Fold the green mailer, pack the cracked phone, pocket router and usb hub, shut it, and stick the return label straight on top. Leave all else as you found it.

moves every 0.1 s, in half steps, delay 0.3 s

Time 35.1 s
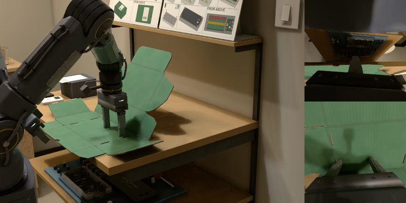C517 R466624571500600500443500582084e462525504 L413629566537582545437487576000e375504551

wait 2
L502496502
L507492505
L507488505
L507484505
L505476503
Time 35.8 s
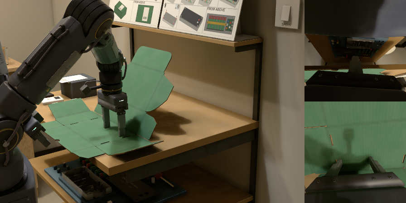C517 R466624571501600500443500582084e462525504 L413631567537582544437487576000e378506549

L503470504498502498500
L507462505495504497500
L511458509495504497500
L518454512495504497500
R498520498 L522454515495504497500
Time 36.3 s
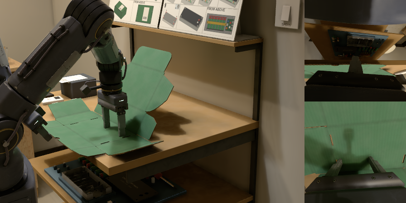C517 R466624571501600500443500582084e462525504 L414626567537582543437488577000e373503555

L531458518492504501500
L535462519487504506500
L538468523483504508500
L538472525483504510500
L538480525484504512500
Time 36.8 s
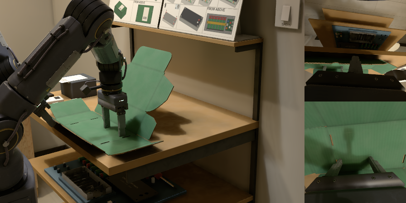C517 R466624571501600500443500582084e462525504 L420614571539585536440494580000e357500573

L540484527484504512500
L540494527486502514500
L540502527490500514500
L536508525492500513500
L533512522491500511500
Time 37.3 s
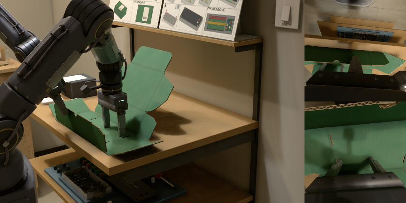C517 R466624571501600500443500582084e462525504 L428609577531592522443499582000e356501581

L527516518491500511500
L520516513493500509500
L511508509
L502500502
L484488490505500491500
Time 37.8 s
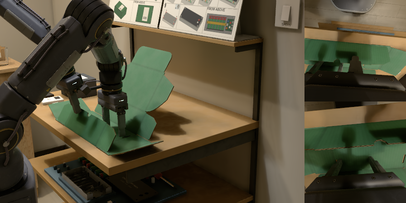C517 R466624571500600500443500582084e462525504 L437611583518598513443500582000e368504585

L469480478512500484500
L458484472513500480500
L457492470513500480500
L458500472514500484500
L462508475514498488500
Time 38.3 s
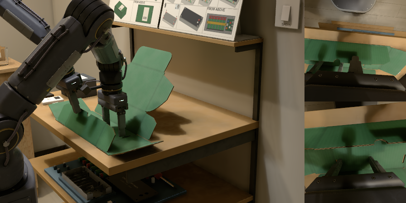C517 R466624571500600500443500582084e462525504 L435609581522596516443500582000e363502584

L466514476515496490500
L471514484509498491500
L472512502491504491500
L471508522473508492500
L470506532465510493500
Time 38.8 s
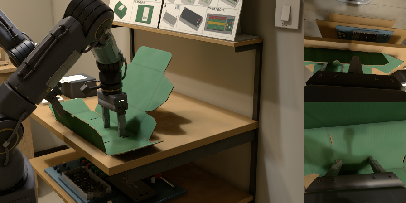C517 R466624571501600500443500582084e462525504 L425610574536589528442497581000e355500578

L470504531467510493500
L477502523473510494500
L482500519477508495500
L484500516481506497500
L484500516483506496500
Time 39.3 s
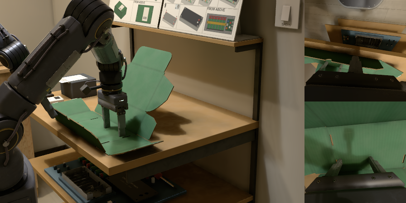C517 R466624571500600500443500582084e462525504 L417612579543590507448518583000e340502587

L486502516483508496500
L488504516481508497500
L488504516481508495500
L488506516477508495500
L487508520471510494500
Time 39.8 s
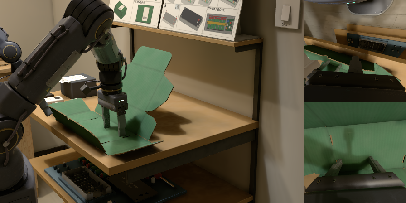C517 R466624571501600500443500582084e462525504 L413612583547588488454536581000e332504588

L487512522466512491500
L489514524466512491500
L493514521469512492500
L494510517475510493500
L495506511483506494500e531516534
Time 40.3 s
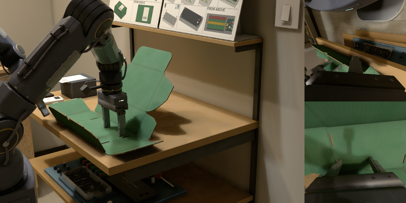C517 R466624571501600500443500582084e462525504 L409615589550579464463557573000e340504591

L497502505
hold
hold
hold
hold
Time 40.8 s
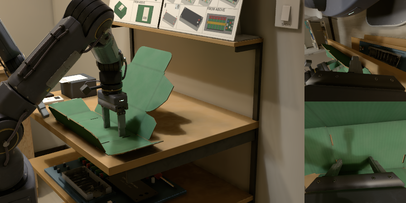C517 R466624571500600500443500582084e462525504 L408617593550567446471572563000e353507601

L500500498
L502502498
hold
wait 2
L500502500502500498500
L500502502503500495500
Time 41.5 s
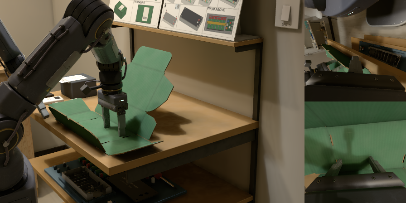C517 R466624571500600500443500582084e462525504 L408617592550567446471572563000e353507601

L509498509502500498500
L518490516498500502500
L531488522495500509500
L540488525492500513500
L549490521488500516500
L556490512488500516500
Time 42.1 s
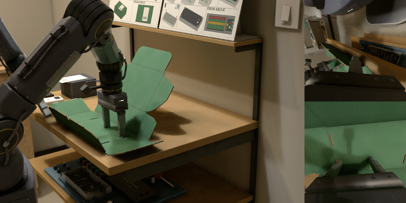C517 R466624571500600500443500582084e462525504 L410617594551567446472572563000e354508601

L560490498492500513500
L559492486
L555496476498500502500
L548500467
L539506458
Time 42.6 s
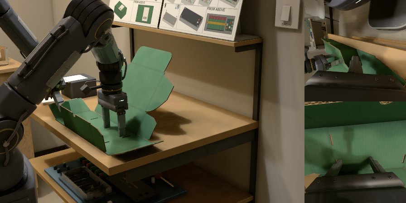C517 R466624571500600500443500582084e462525504 L423614598542568440462573557000e365510603

L526510454
L514516454
L504518457
L495516462e509500493
L492512469
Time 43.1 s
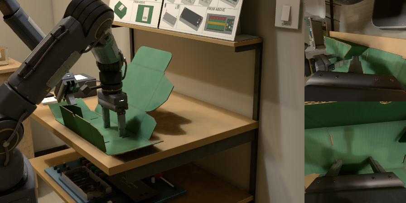C517 R466624571500600500443500582084e462525504 L434615589541568440461573556000e371511601

L491510477
L492506487
L502494514
L510480541
L500474561
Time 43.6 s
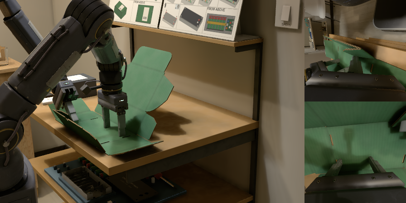C517 R466624571500600500443500582084e462525504 L434619580541568440461573557000e373511600

L485474567
L463480566
L452488563
L470490571
L495490579
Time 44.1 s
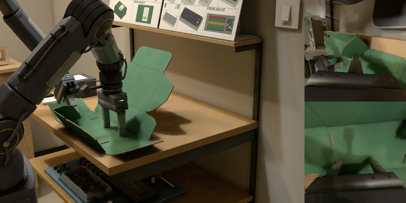C517 R466624571500600500443500582084e462525504 L433614591541568440461573556000e371511601

L515492579498500502500
L529496577497500505500e544530526
L542500571495500507500e556538526
L554504565493500509500
L559506560493500511500
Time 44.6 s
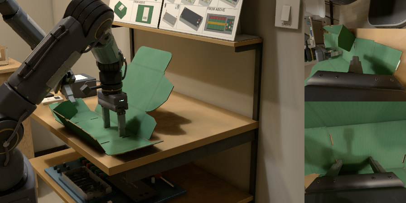C517 R466624571500600500443500582084e462525504 L428611611541568439461573556000e370514607

L558510554493498509500
L565520543495498507500
L568530527497498505500
L561530485493500511500
L544524453488500516500
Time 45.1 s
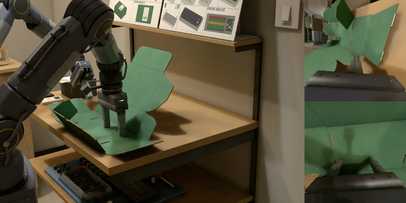C517 R466624571500600500443500582084e462525504 L442612628535568435455573552000e385526615

L518510455
L492494475500498500500
L469482480509498491500e475454479
L460478473512500482500
L460480461515496478500
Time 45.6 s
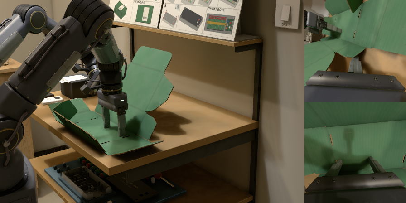C517 R466624571500600500443500582084e462525504 L455619625528566430448571547000e396537616

L470482456515490480500
L482482446512482486500
L492482441507474493500
L505488439501468496500
L516498439500468498500
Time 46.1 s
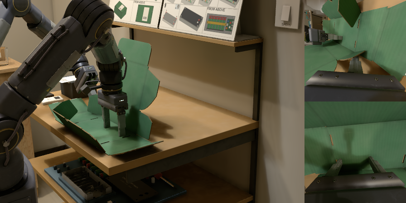C517 R466624571500600500443500582084e462525504 L446614617541568440456573553000e383521610

L525508448500474500500
L532512453500482502500
L536518467500490500500
L537522479
L533522489e538516501
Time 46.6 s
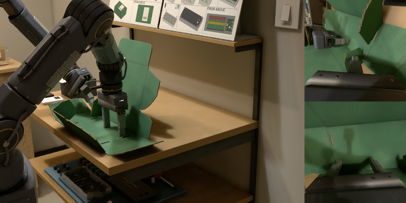C517 R466624571500600500443500582084e462525504 L449613602558568455447573542000e374512601

L528516496
L522512499
L510506503
L484490502
R498516498500500500497 L460476506
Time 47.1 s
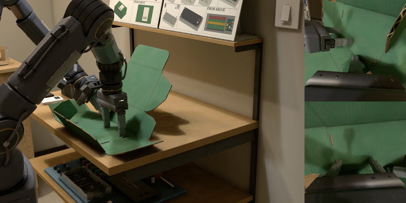C517 R466624571500600500443500582084e462525504 L458618597560568458445573540000e382515601

R497494496 L446468520500504500500
R497472494 L448472532500508502500
R497470496 L465482523
R498484498 L487492506500502500500
hold
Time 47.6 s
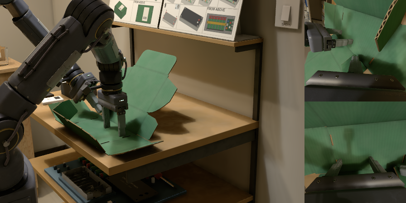C517 R466624571500600500443500582081e461525504 L452615599559568457445573540000e376512600

hold
hold
hold
R498456488500500500480 L495500493508514499500
R495414478500500500460 L490500487516526498500
R492400469502500502460e474466445 L488500486520532497500
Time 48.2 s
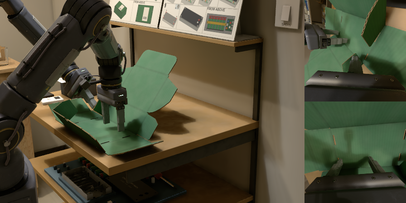C517 R466620571500600500443500582081e460523502 L448612602558568455446573542000e373511601

R488408461505500503460e475468435 L488500486520532499500
R480436442514500510460 L490502485520532499500
R468468428523500517467 L490500485520532497500
R462490418527502520500 L488500486520532497500
R462500418529500520470 L488500488520532499500
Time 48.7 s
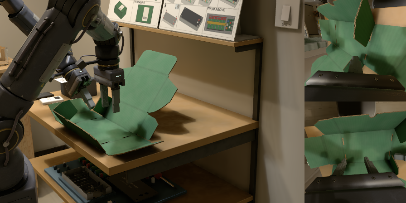C517 R465601565499600502443498582049e455516490 L446613600549574453458567561000e374511599

R462506418531500522500 L488502488520532499500
R462506420529500522496 L488502490520532499510
R462506420529500522500 L490500489520532499506
R466510428529498520495 L492500489520530499511
R475528441532498514500 L496502488520532499500e511496478
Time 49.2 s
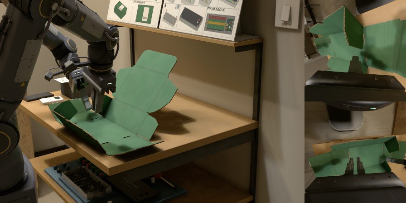C517 R456597545483595526446469578009e439508464 L443613596536581455480554582000e374509596

R486548458535498507500 L500502488518532501513
R501568478536496501500 L502504488519532503500
R509580493534496495500 L504504487521530503518
R510570497527498494500 L506502487521530503500
R506552497520498495500 L504502487519532503512
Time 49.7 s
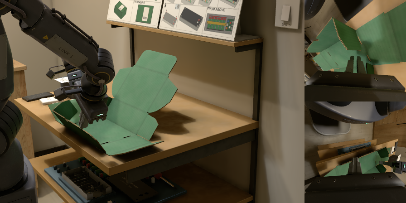C517 R448604528469580552452440564000e424505457 L442614594524589461507538592016e376508591

R502526498510498497500 L504502487519532503500
L507502489521532503512
L505502489521532503500
L505502489519530503512
L507502489519530503500
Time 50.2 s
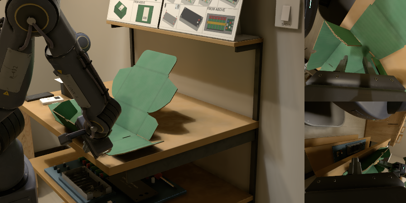C517 R451619526470567568449428548000e443514453 L444615590510596475536520591053e381508584

L507504489519532503510
L507504489518532501500
L507506491518532501505
L503514493514534502500e519506477
L503522495510534501500
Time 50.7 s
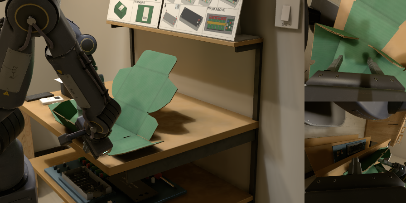C517 R451619526470567568449429548000e443514453 L446616587502599489558508581080e385509579

L500524498506528499500
L498520500502522500500
L498512500
hold
hold
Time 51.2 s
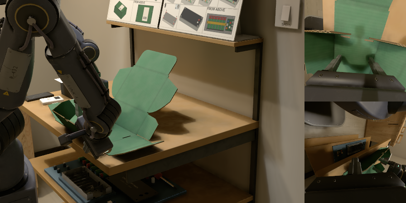C517 R451619526470567568449429548000e443514453 L448620586500600500579500561085e389510575

hold
hold
L496498501
L494498503
hold
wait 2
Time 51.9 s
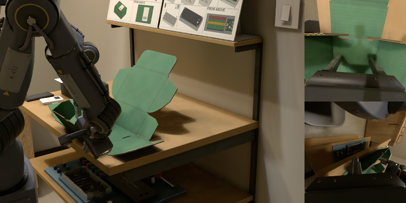C517 R451619526470567568449429548000e443514453 L447621586500600500582500557085e390511576

R500498502502500500500 L499504496
L499510494
R502498500502500498500 L497512496
R504498499 L498510498
L498510500
R500498500500498500500 L498512500
